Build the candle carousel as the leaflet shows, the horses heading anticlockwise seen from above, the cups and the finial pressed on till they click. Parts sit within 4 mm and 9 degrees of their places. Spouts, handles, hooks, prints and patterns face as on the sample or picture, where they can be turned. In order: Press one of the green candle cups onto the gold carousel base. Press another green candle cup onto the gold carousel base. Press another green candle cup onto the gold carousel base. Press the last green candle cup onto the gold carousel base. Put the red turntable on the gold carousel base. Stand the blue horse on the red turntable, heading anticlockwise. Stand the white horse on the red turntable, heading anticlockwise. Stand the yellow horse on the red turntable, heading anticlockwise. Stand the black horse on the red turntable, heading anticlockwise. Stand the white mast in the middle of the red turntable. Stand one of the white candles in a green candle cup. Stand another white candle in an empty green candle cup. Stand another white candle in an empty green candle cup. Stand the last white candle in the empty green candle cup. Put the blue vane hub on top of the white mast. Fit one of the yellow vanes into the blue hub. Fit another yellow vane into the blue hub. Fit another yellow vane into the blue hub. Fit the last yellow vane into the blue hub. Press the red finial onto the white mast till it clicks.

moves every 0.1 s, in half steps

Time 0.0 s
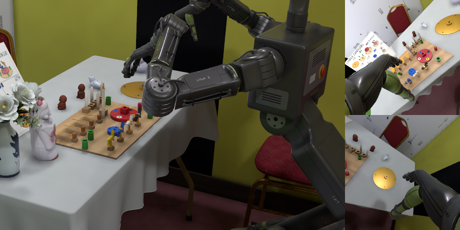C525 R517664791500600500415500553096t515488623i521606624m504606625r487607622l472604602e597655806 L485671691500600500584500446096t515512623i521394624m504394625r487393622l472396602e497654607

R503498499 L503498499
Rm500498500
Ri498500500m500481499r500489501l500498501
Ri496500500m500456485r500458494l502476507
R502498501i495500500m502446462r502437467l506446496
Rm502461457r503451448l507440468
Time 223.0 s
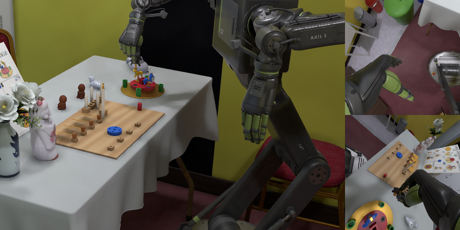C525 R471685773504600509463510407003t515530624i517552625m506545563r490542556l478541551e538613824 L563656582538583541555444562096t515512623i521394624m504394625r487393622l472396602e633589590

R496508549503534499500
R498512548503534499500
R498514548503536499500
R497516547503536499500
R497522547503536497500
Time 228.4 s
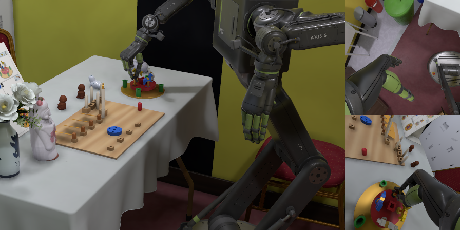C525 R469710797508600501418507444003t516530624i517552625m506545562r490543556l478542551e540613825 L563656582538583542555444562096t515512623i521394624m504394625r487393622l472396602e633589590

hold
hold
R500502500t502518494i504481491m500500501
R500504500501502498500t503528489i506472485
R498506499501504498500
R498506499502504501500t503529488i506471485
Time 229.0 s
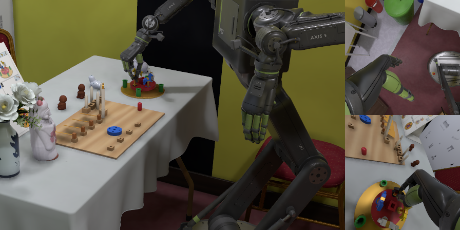C525 R469711797509600501417508445002t516531624i517551625m506545563r490543556l478542551e539613825 L563656582538583542555444562096t515512623i521394624m504394625r487393622l472396602e633589590

R500506500502504501500m500500499
R500504500500504500500i506471484
R500504500
R500506500501502498500
R500506500
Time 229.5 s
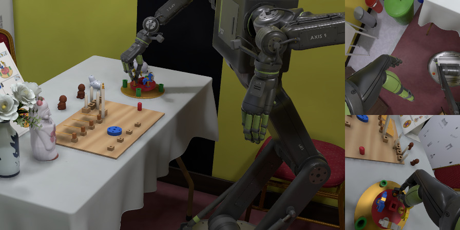C525 R469712797509600501415508447002t515531623i517551625m506545562r490543556l478542551e539613824 L563656582538583542555444562096t515512623i521394624m504394625r487393622l472396602e633589590

R500506500
hold
R502508501
hold
hold
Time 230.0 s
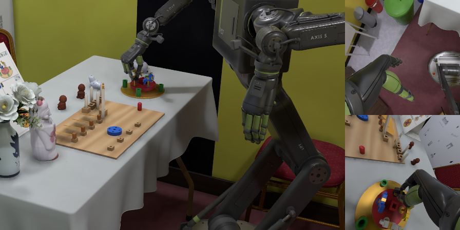C525 R469713797509600502415509448002t514531623i517550625m506545562r490543556l478542551e538613824 L563656582538583542555444562096t515512623i521394624m504394625r487393622l472396602e633589590

hold
R500500500
hold
hold
hold
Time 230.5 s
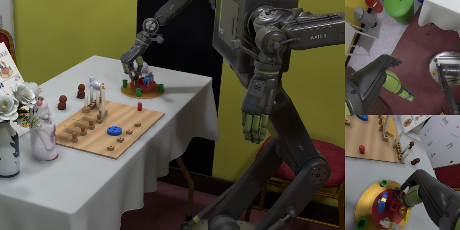C525 R469713797509600501415509447002t514531623i517550625m506545562r490543556l478542551e538613824 L563656582538583542555444562096t515512623i521394624m504394625r487393622l472396602e633589590

hold
Rt506529488
hold
hold
hold
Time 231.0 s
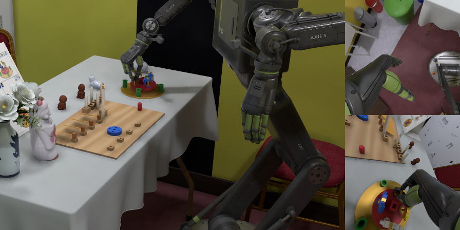C525 R469713797509600501415509447002t515531624i517550625m506545562r490543556l478542551e538613824 L563656582538583542555444562096t515512623i521394624m504394625r487393622l472396602e633589590

Rt503517495i503484493
Rt500502500i500498500
R500498500t500498500i500502500
R500496500t500496500i500504500
R498492499t501492500i499513499m500499502r500499502l500499501
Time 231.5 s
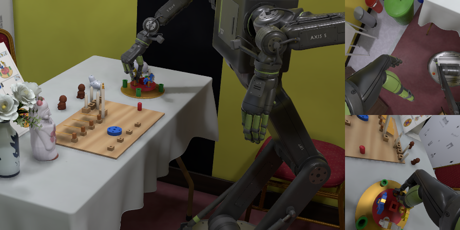C525 R470712797510600502415509448007t515527624i517552626m506545562r490543556l478542551e538613824 L563656582538583542555444562096t515512623i521394624m504394625r487393622l472396602e633589590

R498486499t500483499i498526499m500499506l501498503
R498474499t500488500i498522499m500499508r500498506l501498506
R499466497t500497500i499512499r500499504l500499504
R494460492t500504501i500502500m500500505l500500502
R491456484500496500500m500500504r500500502l500500502
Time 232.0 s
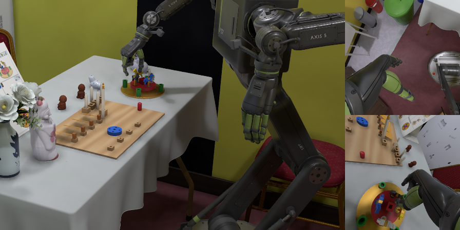C525 R469704796509600502416509447027t515517624i515575625m506543572r490541562l478540556e542611825 L563656582538583541555444562096t515512623i521394624m504394625r487393622l472396602e633589590

R484454467500490500500
R475454449499484502500r500500502
R471458437499474502500r500500502l501500501
R470462433499468502500r500500502
R472464433499466502500
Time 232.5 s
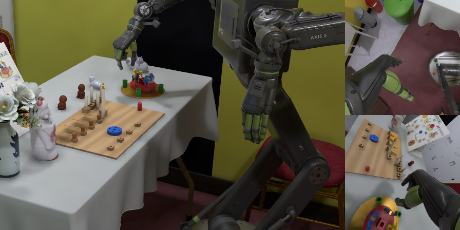C525 R463693782507600503429507430026t515518625i515575625m506543574r490541565l479540559e539612824 L563656582538583542555444562096t515512623i521394624m504394625r487393622l472396602e633589590

R476462433497464501500l500499501
R480460434497464503500
R484460435497464503500
R488458435497464501500
R490458435497464501500
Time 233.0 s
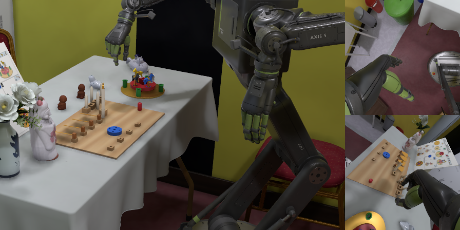C525 R459683764504600503456504410026t515518625i515575625m506543574r490541566l478539560e528613822 L563656582538583542555444562096t515512623i521394624m504394625r487393622l472396602e633589590

R489460433497464501500
R487466432497464501500
R485474432497464501500e438498477
R482482428497466501500e434496471
R476492426497466501500e428498463
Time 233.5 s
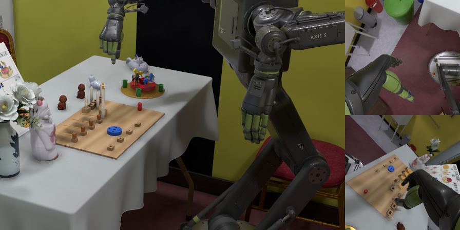C525 R455675745501600502488502401026t515518625i515575625m506543574r490541566l478539560e513613816 L563656582538583542555444562096t515512623i521394624m504394625r487393622l472396602e633589590

R474506428497466501500e426504456
R471516429497466501500e426508450
R471526431497470501500e428510444
R475532443497480501500e445514452
R480534459499488502500e460518461
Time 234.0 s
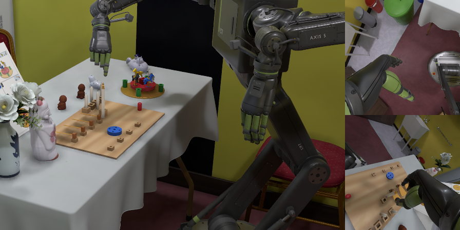C525 R448681728500600500513500401026t515519625i515575625m506543574r490541566l478539560e494615803 L563657582538583542555444562096t515512623i521394624m504394625r487393622l472396602e633589590

R489530477
R495522490
R501512498498500499500
hold
hold
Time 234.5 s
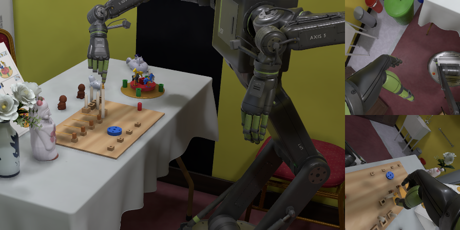C525 R447686725501600499515499401026t515518625i515575625m506543574r490541566l478539560e491618799 L563656582538583542555444562096t515512623i521394624m504394625r487393622l472396602e633589590

R499498502
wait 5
R499512502t500505500i500496500
R499528502
R499546502t500505500i500496500
R500558500t500505500i500496500
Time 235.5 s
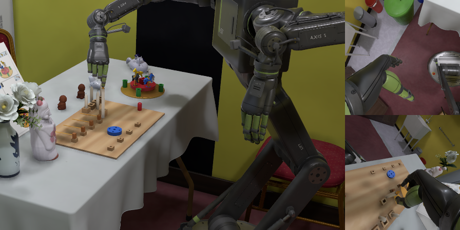C525 R446692725501600499515499401019t515523625i515572625m506543574r490541566l478539560e490620798 L563656582538583542555444562096t515512623i521394624m504394625r487393622l472396602e633589590

R500556500501500503500t500505500i500496500
R502544501t500505500i500496500
R501526503t500505500i500496500
R501512503t500505500i500496500
R500502500t500505500i500495500
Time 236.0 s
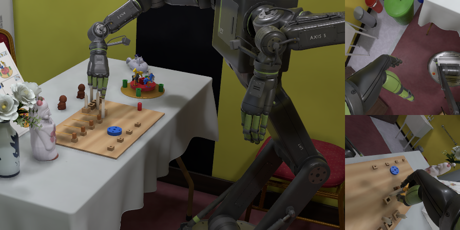C525 R446702725500600500515500401009t515531625i515566625m506543574r490541566l478539560e489625796 L563656582538583542555444562096t515512623i521394624m504394625r487393622l472396602e633589590

R500500500t500505500i500495500
Rt500505500i500495500
Rt500505500i501495500
Rt500506500i501495500
Rt500505499i500496499
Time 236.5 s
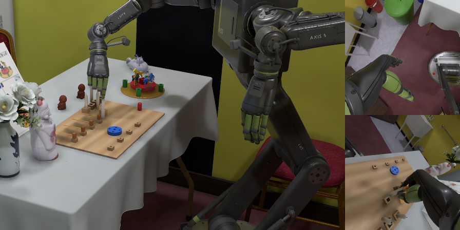C525 R446702725500600500515500401000t515537625i516560626m506543574r490541566l478539560e489625796 L563656582538583542555444562096t515512623i521394624m504394625r487393622l472396602e633589590

Rt501514494i502487495m500500498r500500498l501501498
Rt503522490i504478490m500500497r500500497
Rt503525489i505476489m500500497l501501497
Rt503525489i502476489m500500497r500500497
Rm500500497r500500497l501500498
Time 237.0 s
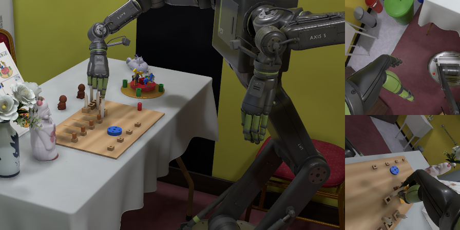C525 R446703725500600500515500401000t514539624i516558625m506543571r490541563l479540557e489625796 L563656582538583542555444562096t515512623i521394624m504394625r487393622l472396602e633589590

Rt505525489m500500497l500500498
R502498501m500500497r500500497l500500498
hold
R501496503m500500497r500501497l500501498
hold
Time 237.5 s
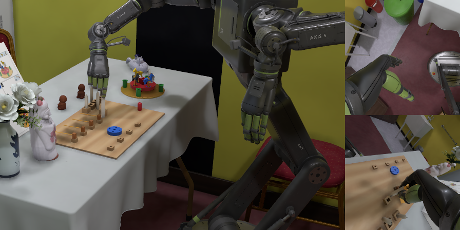C525 R446702725500600500515500401000t514539624i518558625m506543566r490541558l479540553e489625796 L563656582538583542555444562096t515512623i521394624m504394625r487393622l472396602e633589590

hold
Rt506525489m500501498r500501499l500501498
hold
R502496501
R502492501t506525489m500501499r499501499
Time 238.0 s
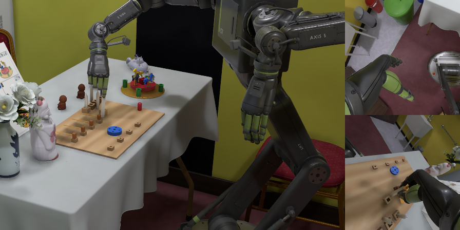C525 R447702725500600500515500401000t515539624i518558625m506544563r490542557l478542551e490625796 L563656582538583542555444562096t515512623i521394624m504394625r487393622l472396602e633589590

R500486500
R500482500
R501478503
R501474503
R500470500
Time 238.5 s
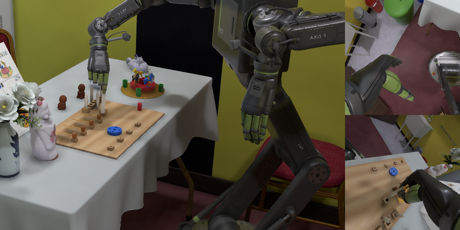C525 R447697726500600500515500401000t515539624i518558625m506545562r489543556l478542551e490623798 L563656582538583542555444562096t515512623i521394624m504394625r487393622l472396602e633589590

R500466500t507525489
R500462500
R500460506
R504462514
R507468528
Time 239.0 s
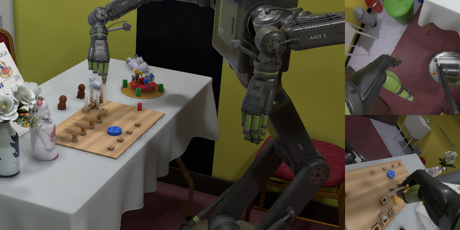C525 R447688727500600500515500401000t519538624i518558625m506545562r489543556l478542551e492619800 L563657582538583542555444562096t515512623i521394624m504394625r487393622l472396602e633589590

R511472548
R517476567499498497500
R524478584499496497500
R532480593498492499500
R539480598498490499500
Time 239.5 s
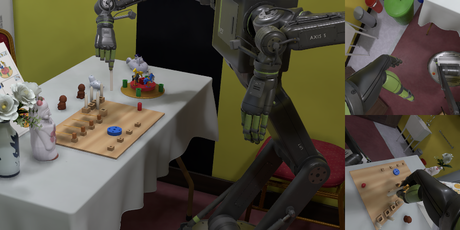C525 R452681746500600499518499402000t519538624i518558625m506545562r489543556l478542551e503616810 L563656582538583542555444562096t515512623i521394624m504394625r487393622l472396602e633589590

R543480597499488497500
R546480594499486497500
R549482593499486497500t502525489
R549486593499486497500
R548490595499486497500
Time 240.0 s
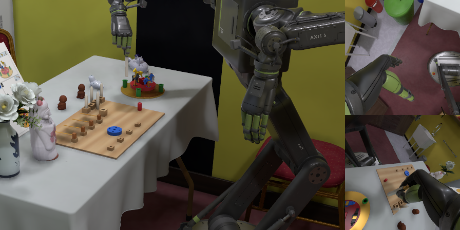C525 R464677771501600497530497405000t519538624i518558625m506545562r489543556l478542551e520613820 L563656582538583542555444562096t515512623i521394624m504394625r487393622l472396602e633589590

R548494595499486497500
R544500593499486497500
R539508591499486497500
R534518581499488496500
R527526564499492496500
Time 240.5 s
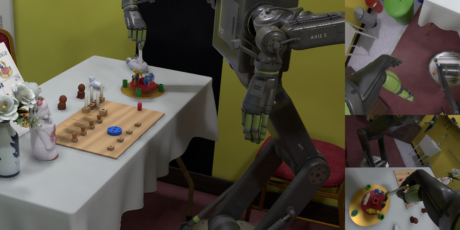C525 R475678796503600495541494409000t518538624i518558625m506545562r489543556l478542551e530612823 L563656582538583542555444562096t515512623i521394624m504394625r487393622l472396602e633589590

R518532546501496498500
R512536532
R507534517502498501500
R502526507
R500518500
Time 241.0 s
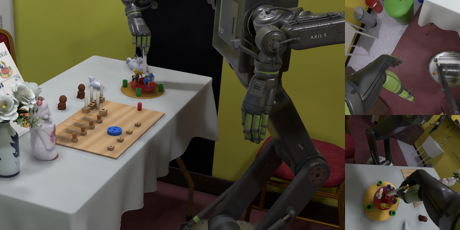C525 R479687804504600495544494410000t518538624i518558625m506545562r489543556l478542551e530612823 L563656582538583541555444562096t515512623i521394624m504394625r487393622l472396602e633589590

hold
hold
hold
R500498500
hold
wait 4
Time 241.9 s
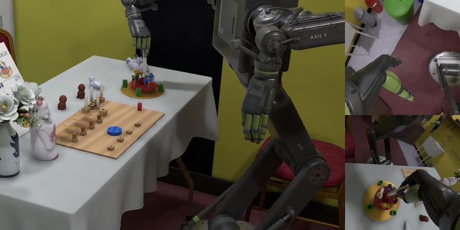C525 R479688804504600496544494410000t518538624i518558625m506545562r489543556l478542551e530612823 L563656582538583541555444562096t515512623i521394624m504394625r487393622l472396602e633589590

R498500495499490502500
R496502492499478504500
R496502492500474506500
R498502493501476504500
R498502493501484503500
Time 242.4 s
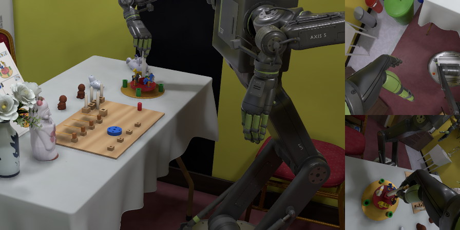C525 R478689803501600496560496420000t518538624i518558625m506545562r489543556l478542551e527613822 L563656582538583542555444562096t515512623i521394624m504394625r487393622l472396602e633589590

R499500497
hold
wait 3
R499500497
hold
R499498497
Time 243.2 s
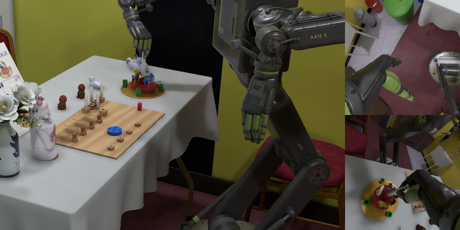C525 R478689803500600496560497420000t518538624i518558625m506545562r489543556l478542551e527613822 L563656582538583542555444562096t515512623i521394624m504394625r487393622l472396602e633589590

Rt501525489
hold
hold
hold
hold
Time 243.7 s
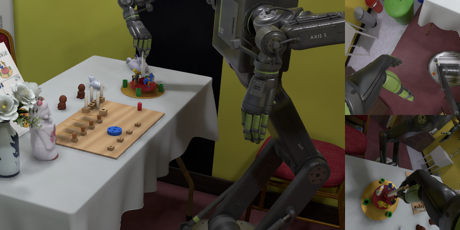C525 R478689803500600496560497420000t517539624i518558625m506545562r489543556l478542551e527613822 L563656582538583542555444562096t515512623i521394624m504394625r487393622l472396602e633589590

hold
hold
hold
R498500499500502500500
R500502500500506500500
R502504501498506499500
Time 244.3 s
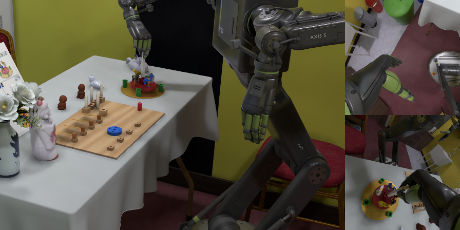C525 R478690803500600496558496419000t517539624i518558625m506545562r489543556l478542551e527613822 L563656582538583542555444562096t515512623i521394624m504394625r487393622l472396602e633589590

R502504501
R500504500
R498506499
R499508497t504524489
R499508497
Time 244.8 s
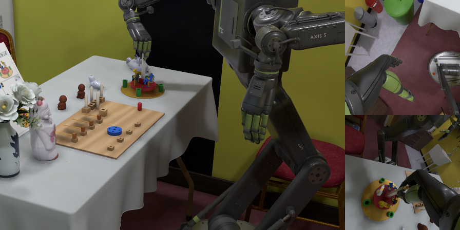C525 R478692803501600495558496419000t517539624i518558625m506545562r489543556l478542551e527613822 L563656582538583542555444562096t515512623i521394624m504394625r487393622l472396602e633589590

R499506497
R500508500
R498498499
R498496499
hold
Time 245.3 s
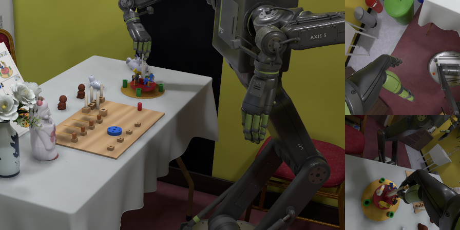C525 R478692803501600495558496419000t518539624i518558625m506545562r489543556l478542551e526613822 L563656582538583542555444562096t515512623i521394624m504394625r487393622l472396602e633589590

hold
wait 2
Rt503527488i503473487
Rt504529487i504472486
R500500500503500499500t504529486
hold
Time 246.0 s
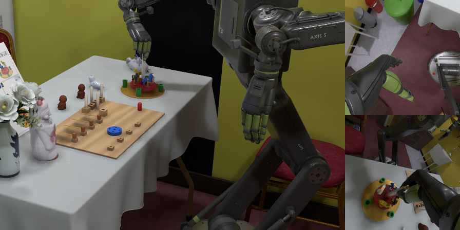C525 R478692803501600496558496418000t518539624i516558625m506545562r489543556l478542551e526613822 L563656582538583542555444562096t515512623i521394624m504394625r487393622l472396602e633589590

hold
R500502500
hold
R500504500
R500506500
R498510499
R498514499
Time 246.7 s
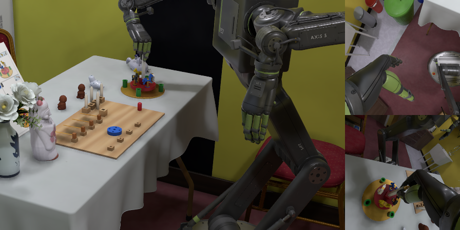C525 R478693803501600496558496419000t518539624i516558625m506545562r489543556l478542551e526614822 L563656582538583542555444562096t515512623i521394624m504394625r487393622l472396602e633589590

R500516500t502529486
R502518501
R497500501
R497492501
hold
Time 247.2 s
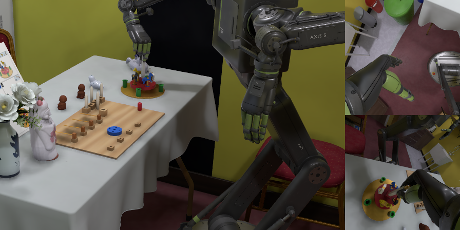C525 R478693803501600496558496419000t518539624i516558625m506545562r489543556l478542551e526614822 L563656582538583541555444562096t515512623i521394624m504394625r487393622l472396602e633589590

R501498498
hold
hold
Rt501528486i506471485
R500498500
hold
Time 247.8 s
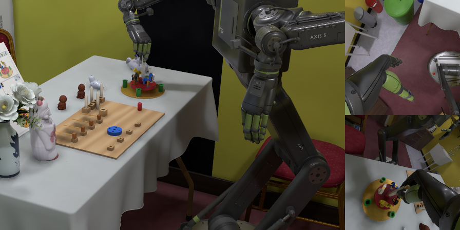C525 R478693803501600496558496419000t518539624i516558625m506545562r489543556l478542551e526614822 L563656582538583541555444562096t515512623i521394624m504394625r487393622l472396602e633589590

R501498498500502500500
R501500498
hold
R501500498
R501500498t500528486
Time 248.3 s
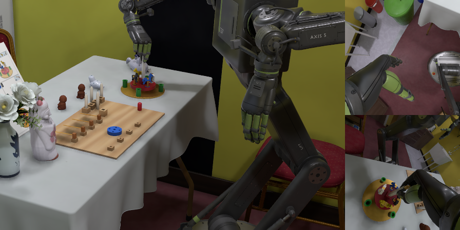C525 R478694803501600496557496418000t518539624i516558625m506545562r489543556l478542551e526614822 L563656582538583541555444562096t515512623i521394624m504394625r487393622l472396602e633589590

R501502498
R499504497
R498508499
R498512499
R500514500t500528487
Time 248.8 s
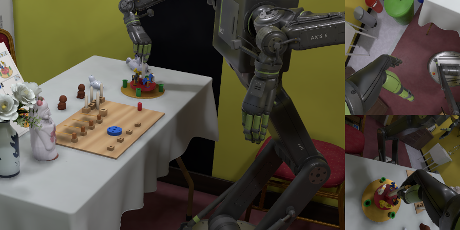C525 R478695802501600496557496418000t517539624i516558625m506545562r489543556l478542551e526614822 L563656582538583542555444562096t515512623i521394624m504394625r487393622l472396602e633589590

R499518502
R499520502t500528487
R499514502
R500514500
R500518500
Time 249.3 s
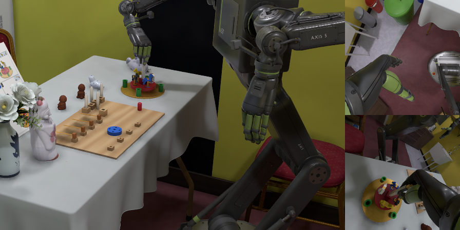C525 R478697802501600496557496418000t516539624i516558625m506545562r489543556l478542551e525614821 L563656582538583542555444562096t515512623i521394624m504394625r487393622l472396602e633589590

R499522502
R499522504
R499522502
hold
R499514502
